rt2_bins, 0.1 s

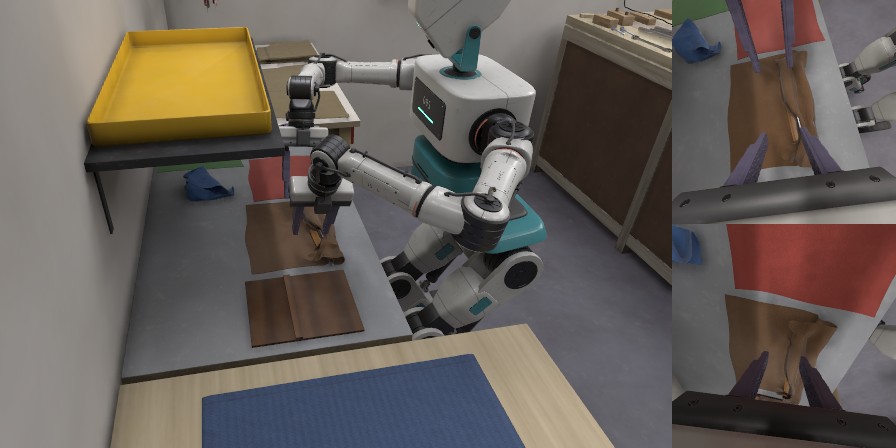R 479 35 68, 11 40 -91, -99 2 -10, 56. L 481 189 67, 8 -41 -91, -99 3 -10, 60. Base. Camera 657 1172 756, -19 -80 -56, -97 22 1

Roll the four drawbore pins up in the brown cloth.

0 136 126 127 131 127 128 157 137 129 127 125 126 128 150 128 128 128
